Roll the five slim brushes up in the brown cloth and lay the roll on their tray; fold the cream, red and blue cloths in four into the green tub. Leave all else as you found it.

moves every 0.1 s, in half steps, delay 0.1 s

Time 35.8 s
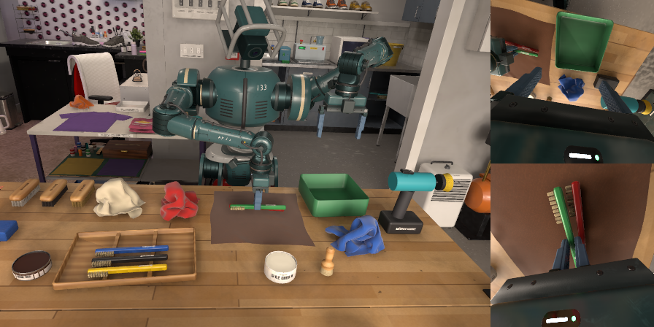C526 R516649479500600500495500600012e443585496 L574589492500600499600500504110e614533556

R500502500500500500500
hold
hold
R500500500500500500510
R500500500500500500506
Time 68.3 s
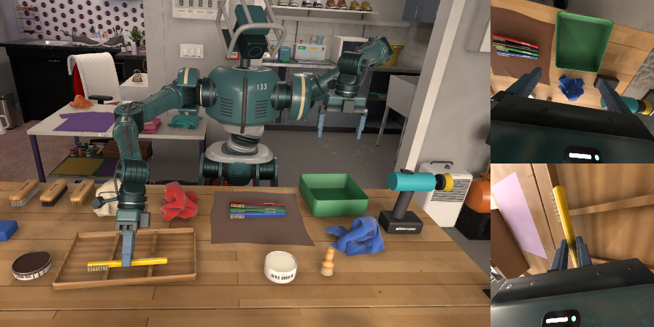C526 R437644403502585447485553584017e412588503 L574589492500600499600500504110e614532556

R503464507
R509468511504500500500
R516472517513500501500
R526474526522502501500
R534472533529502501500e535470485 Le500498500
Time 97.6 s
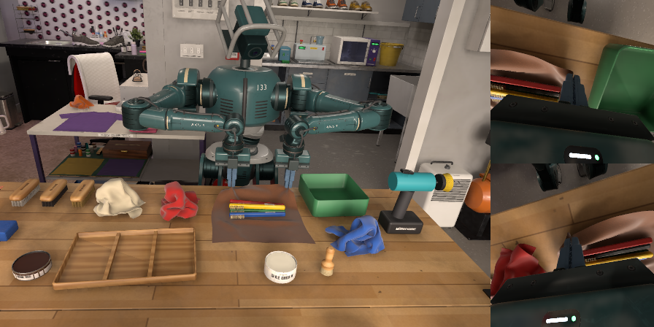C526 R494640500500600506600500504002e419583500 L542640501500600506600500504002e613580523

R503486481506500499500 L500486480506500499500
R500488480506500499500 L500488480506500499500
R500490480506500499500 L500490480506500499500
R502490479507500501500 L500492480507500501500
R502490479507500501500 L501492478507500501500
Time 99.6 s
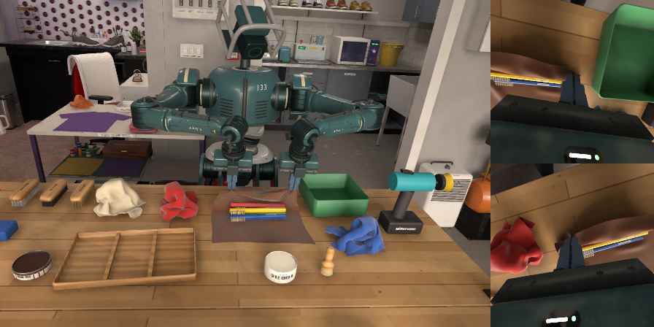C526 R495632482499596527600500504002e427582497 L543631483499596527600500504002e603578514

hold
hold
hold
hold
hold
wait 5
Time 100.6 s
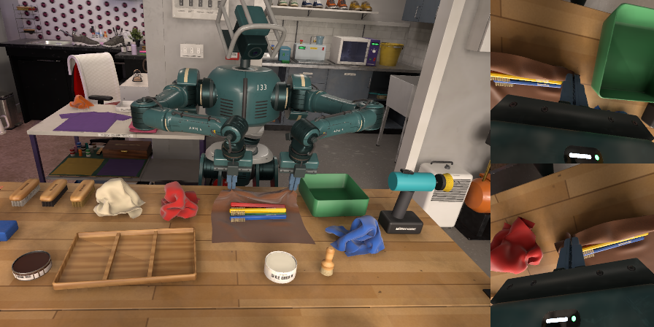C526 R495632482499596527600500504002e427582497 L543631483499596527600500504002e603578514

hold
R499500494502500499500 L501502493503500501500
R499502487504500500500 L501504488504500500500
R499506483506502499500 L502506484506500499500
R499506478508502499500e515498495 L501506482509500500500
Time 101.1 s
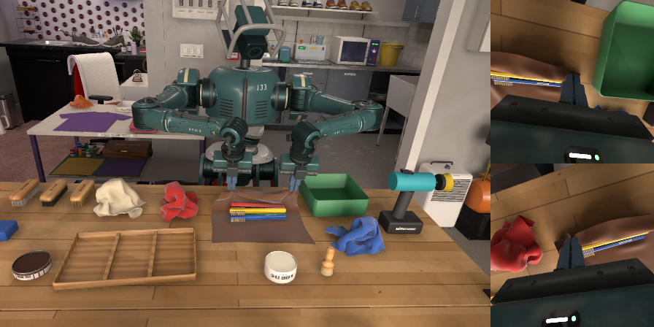C526 R495632480499596530600500504002e427582497 L543632481499596529600500504002e602578514

R498506477509500500500 L502508479509500500500
R498506477507500501500 L502508479506500499500
R498508477506500499500 L502508479506500499500
R498510477506500499500 L502510479506500499500
R499510478504500500500 L501512482506500499500
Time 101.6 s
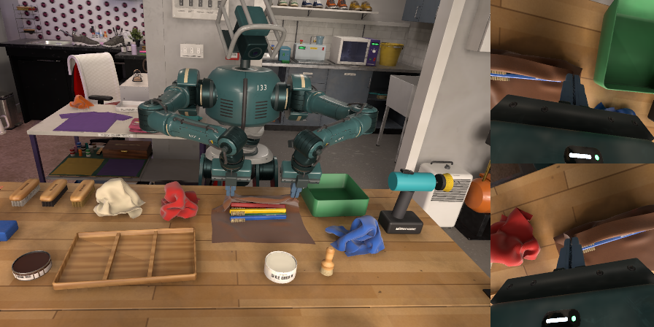C526 R494634474499593537600500503002e432583496 L543634476498593537600500504002e597580510

R500512480504500500500 L502512484506500499500
R500514480504500500500 L501514482504500500500
R499516478504500500500 L501518482504500500500
R500516480504500500500 L501518482504500500500
R501514482504500500500 L502516484504500500500
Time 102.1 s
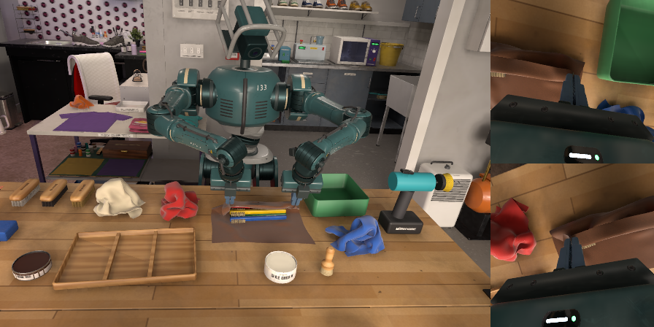C526 R494638468499591541600500503002e438585496 L544638471498591542600500504002e591583507

R501512487504500500500 L501512487
R500510489 L500510491503500501500
R499506494 L500506496
hold
hold
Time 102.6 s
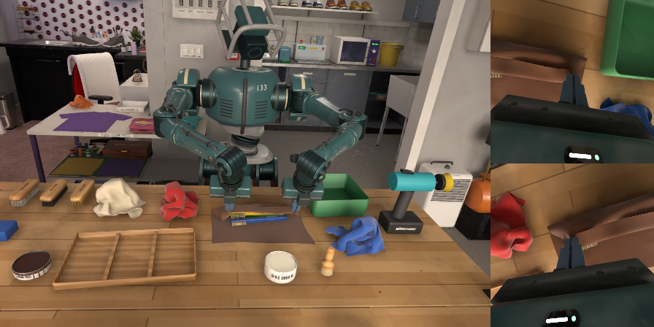C526 R494641465499590544600500503002e443587496 L544641468498590544600500504002e587585506

hold
hold
hold
R499502498503500501500 L501502497502500499500
R500504496504500500500 L500506496504500498500
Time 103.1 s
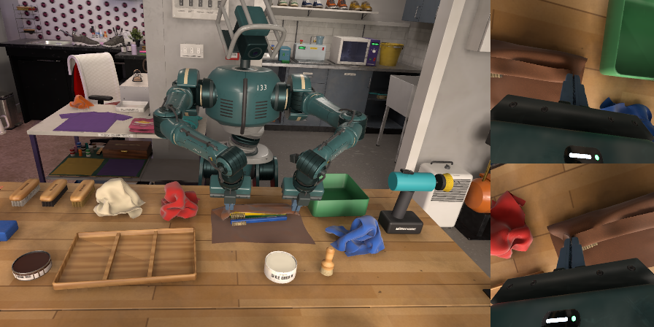C526 R494641465499590544600500503002e443587496 L544641468498590544600500504002e588585506

R500506496506500499500 L499508494506500499500
R500506496504500500500 L500508496509502500500
R501506497504498500500 L501508497506502499500
R499504498504498500509 L499506498504500498509
R499502498
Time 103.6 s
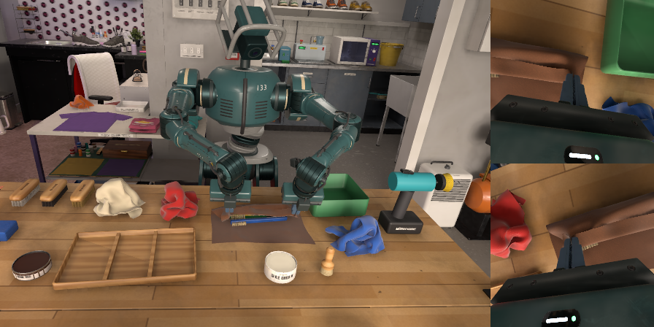C526 R494642464498588548600500504002e448588496 L544643467499587549600500503002e583586504

hold
hold
R500500500500500500511 L499500498500500500511
hold
L500500500
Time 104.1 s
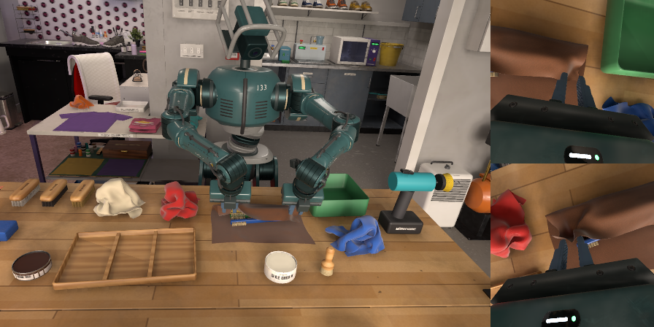C526 R494642464498587549600500504020e449588496 L544643467499587550600499503020e582586504

hold
R500498500498500501500 L500498500500500500503
R501490497496498500500 L500490496496504502500
R499480492492494497505 L500480491491508504500e511478504
R499468487487488495500 L503468488485510505500
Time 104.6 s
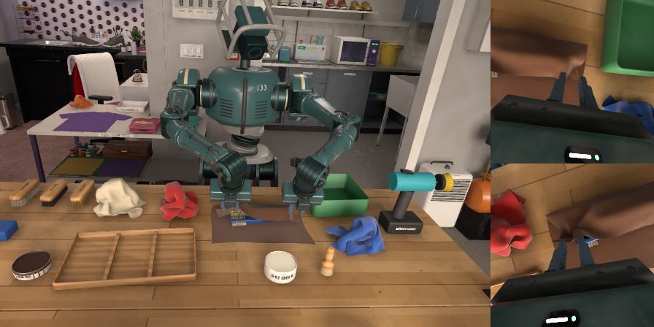C526 R494641463498588547600500505022e448587496 L544641466499588548600500501025e582586504

R498462486484486494505 L504460483481512506505
R499464487484488494500 L502462484483512505500
R500470489487490495500 L503468486485510505500
R498482495492494497500 L501482493
L501494497498502501500
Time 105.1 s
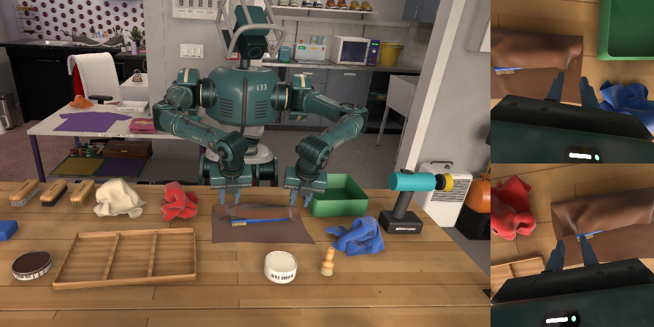C526 R494632460498594535599496516030e443581496 L545632462499594534599504491030e587579506

L500500500
hold
R500500500500498500507 L500500500500502500507
R503500501499494498500 L501500502498508501500
R503500503498488496508 L500500504497512503508
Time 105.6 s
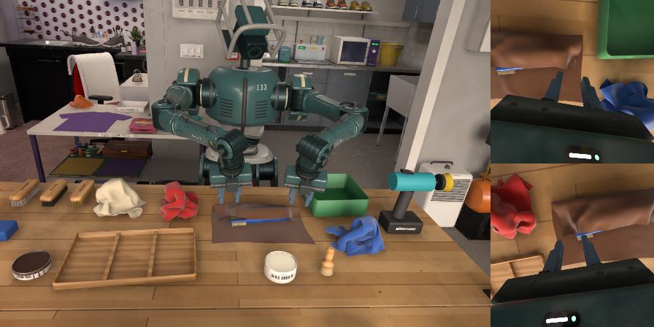C526 R494632460498594534598496517035e443581496 L545632462499594534599504490035e587579506

R502500505498482496500 L498500505497516503500
R503500507496480495506 L498500505495520504506
R505500507496478495500e494492501 L499500507495524504500e504500500
R505500507496474495507 L500498509495526504506
R505498507496472495500 L500498509494526507500
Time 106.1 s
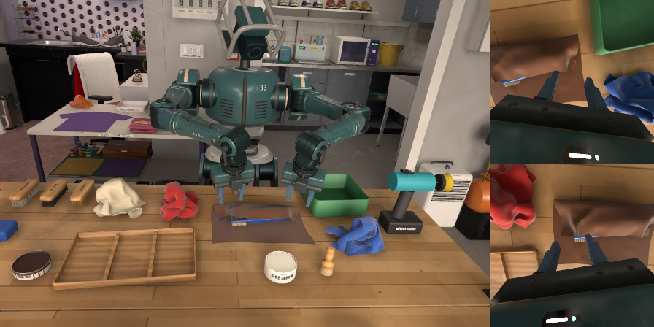C526 R495632461496595530593492535053e441580496 L544632464502595530595507470053e589579506

R503498507495472493506 L499498507494528507507
R506500508495470493500 L499500507494530507500e511490506
R506500508493468494506 L497500508494532507506
R506500508493468494500 L498498510493532505500
R506500508495468493507 L499500512493532505506
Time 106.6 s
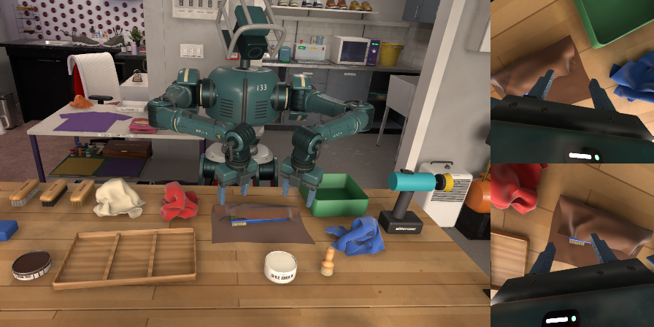C526 R496631464494597524578490561068e440580496 L544631466504597524582510444068e593577508

R506500508494468492500 L498498510494532507500
R507500510494468492506 L498500510494532507507
R507500510495468493500 L498500510492532508500
R507500510493468494506 L498500510492532508506
R508500509492470492500 L500498509494530507500
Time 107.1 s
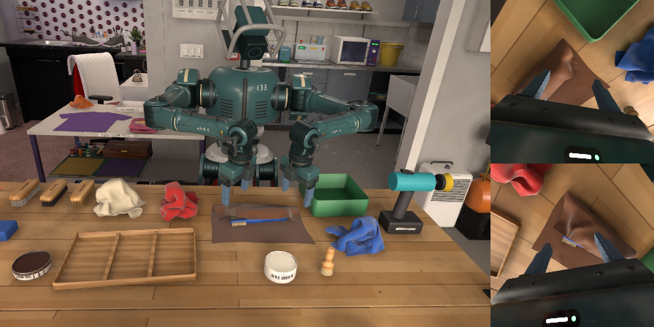C526 R498631466494599516555490583085e437580496 L543631469504599516561510421085e597578510

R508500509494470492507e489496500 L498498510494530507506
R508498509495472493500e492494501 L496500511494528507500
R508500509495474493506e494496501 L498500510494526507507
R508500508495476493500 L497500508494524507500e516500511
R510498507495478493500 L497498508494524507500
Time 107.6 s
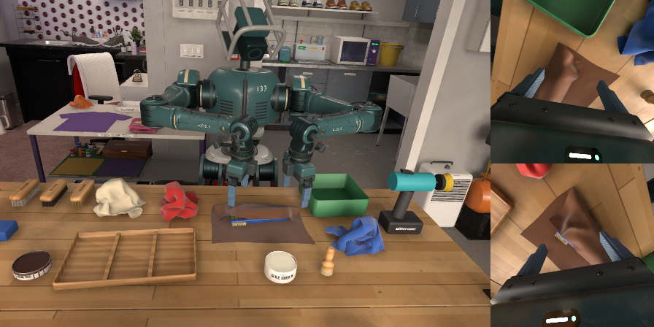C526 R500632469497599510533492594100e434579496 L543631472502599510539509408100e601579513

R511504510495478493500 L493504510494522507500
R513510510494478492505 L491510508492522508505
R517512508494478492500 L489512509492522508500
R519516509494480492500 L485516511494520507500
R520522511494480492500 L484520509494518507500
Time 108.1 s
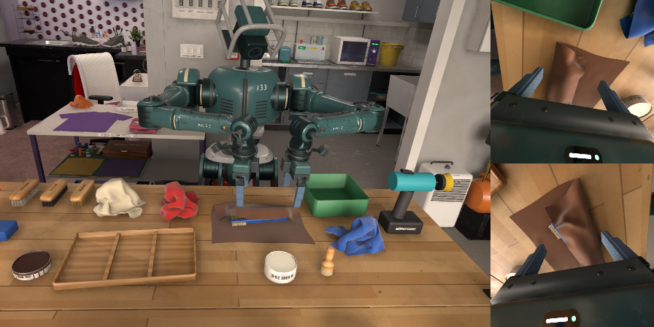C526 R504633471504600504509496600105e432580496 L540633474496600503515504401105e604580515

R517524508495482493505 L484524507494516507505
R513524505496488495500 L487524506496512506500
R512524503497492497500 L491524504497508503500
R508526503 L495524502
R504526500 L496526502500502500500
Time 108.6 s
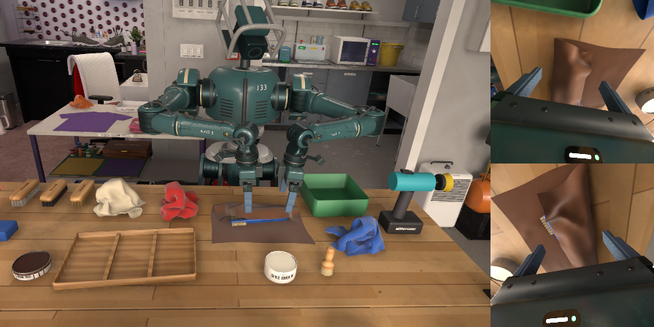C526 R508640473508600500496500600110e432584496 L537640476491600500504500400110e605584516

R502528499 L498528501
R502530499 L498528501
R502528499 L500528500
R501526502 L500526500
R501522502 L500522500
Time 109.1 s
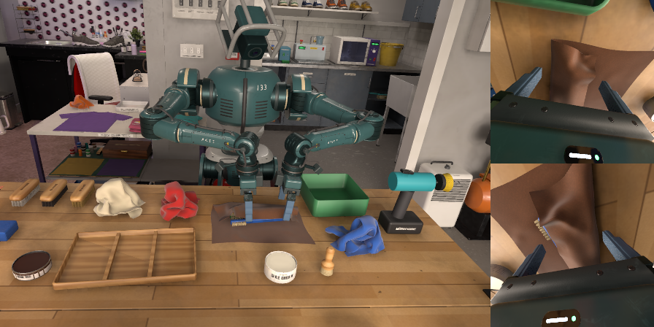C526 R509647473508600500496500600110e433588497 L536647476491600500503500400110e605587516

R500518500 L499516498
hold
L500502500
hold
R500500500
L500502500
R502504499 L497504499
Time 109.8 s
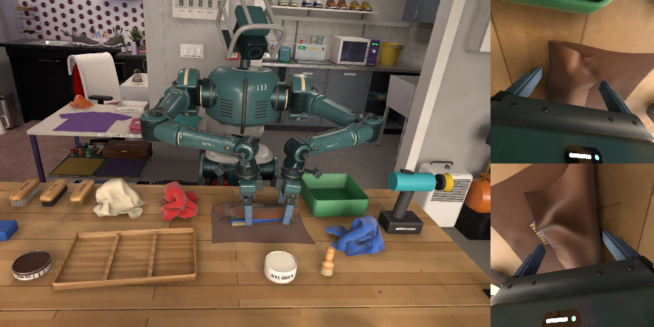C526 R509650473508600500497500600110e433590497 L536650476491600500503500400110e604589516

R502506499 L496506500
R503508501 L496508500
R503506501499500498497 L497508499498500501497
R503504501 L498506501
R502500504500500500497 L500502504500500500497
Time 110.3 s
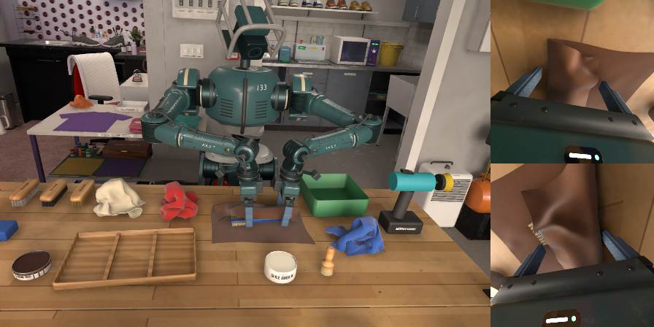C526 R509652473509600500497500600108e433591497 L535652475491600499503500400107e604590515

R500500504 L500500504
R500500504500500500497 L500498504500500500497e503492501
R498500505 L500500504
R499500507500500500497 L500500504500500500497
R501500506 L501500506
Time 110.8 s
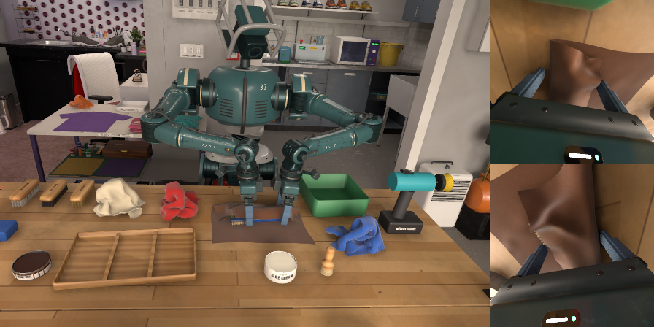C526 R509652474509600500497500600102e433591497 L535652477491600499503499400101e604589516

R500500504500500500497 L501500506500500500497
R500500504 L500500504
R500500504500500500497 L500500504500500500497
R500500504 L500500504
R500500504500500500497 L500500504500500500497
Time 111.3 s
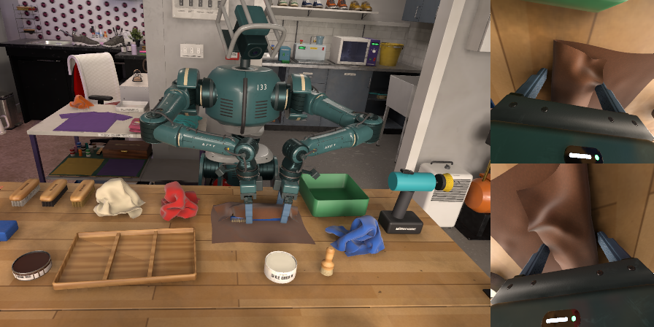C526 R509652476509600500497500600093e432591497 L535652478491600499503499400092e605589516

R501500506 L500500504
R501500506500500500497 L501500506500500500497
R500500504 L499500507
R500500504500500500497 L498500505500500500497
R501500506 L500500504
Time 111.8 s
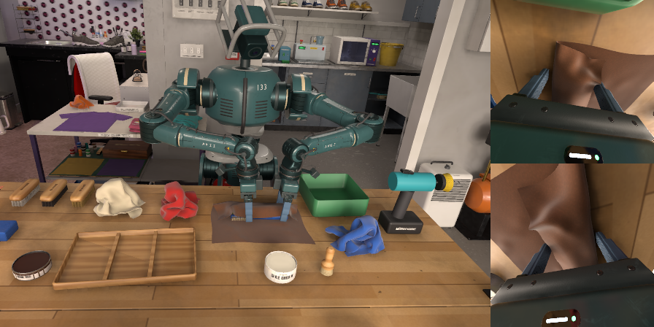C526 R509652477509600500497500600087e432592497 L535652480491600499503499400086e605589517

R501500506500500500497 L500500504500500500497
hold
R498500501500500500497 L500500500500500500497
hold
R500500500500500500497 L500500500500500500497
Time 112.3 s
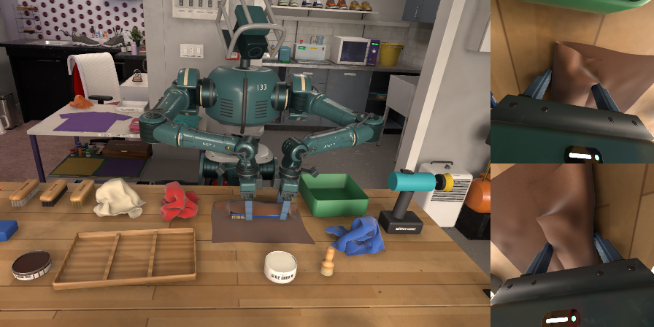C526 R509652478509600500497500600078e432592497 L535652480491600499503499400077e606589517

hold
R500500500500500500497 L500500500500500500497
hold
R500500500500500500497 L500500500500500500497
hold
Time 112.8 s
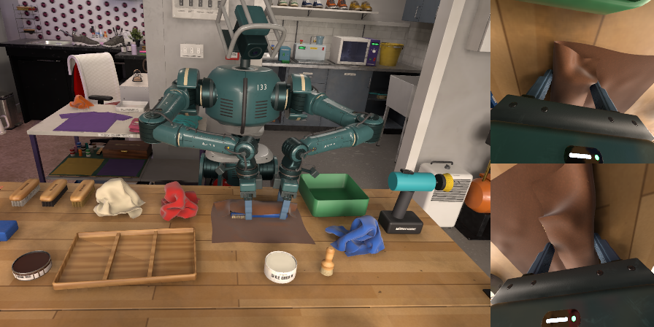C526 R509652478509600500497500600073e432592497 L535652480491600499503499400071e606589517

R500500500500500500497 L500500500500500500497
hold
R500500500500500500497 L500500500500500500497
hold
hold
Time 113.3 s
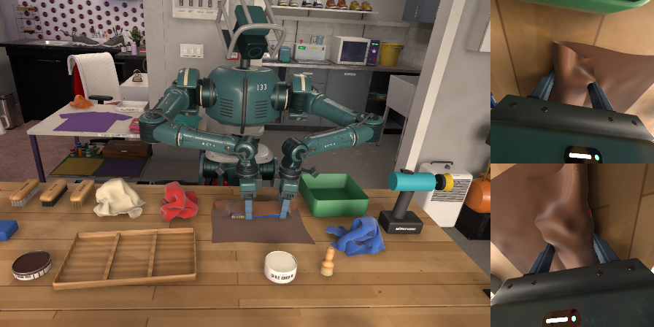C526 R509652478509600500496500600071e432592497 L535652480491600499503499400062e606589517

hold
hold
hold
hold
R500500500500500500497
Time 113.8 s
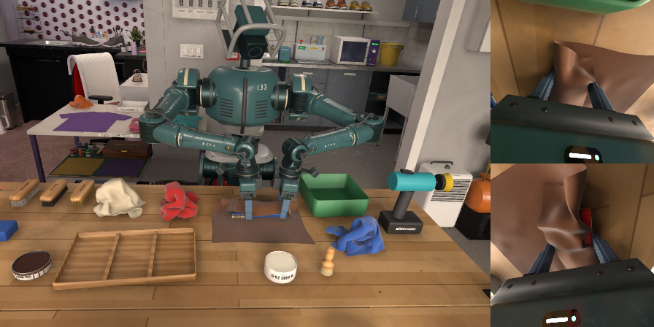C526 R509652478509600500496500600071e432592497 L535652480491600499503499400062e606589517

hold
hold
R501500502502502499504 L501500502500500500511
L499500503502500499508
R501500502500500500500 L499500503
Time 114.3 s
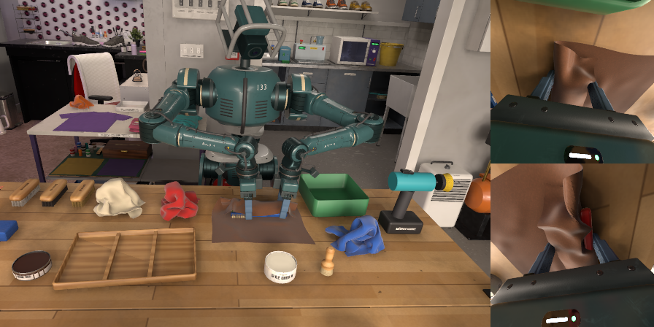C526 R509652479509600500496500600070e432592497 L535652480491600499503499400066e606589517

R500500504500500500497 L501500502500500500497
hold
R500500504500500500497 L501500502500500500497
R500500504500498500497 L499500503
R500500504 L500500504501500502497
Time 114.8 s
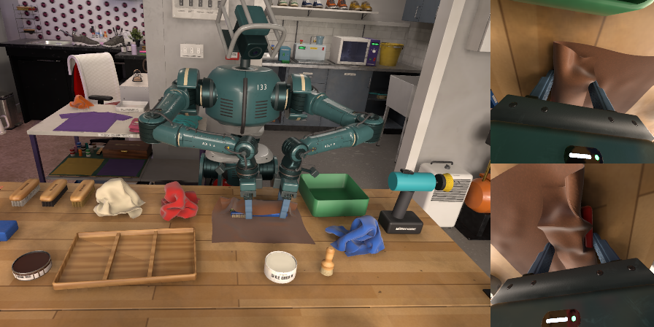C526 R509652479509600500497500600072e431592497 L535652481491600499504500400064e606589517

R502500504500500500497
R501500502 L501500502500500500497
R499500503 L499500503
R499500503500500500497 L499500503502500499497
R501500502 L501500502
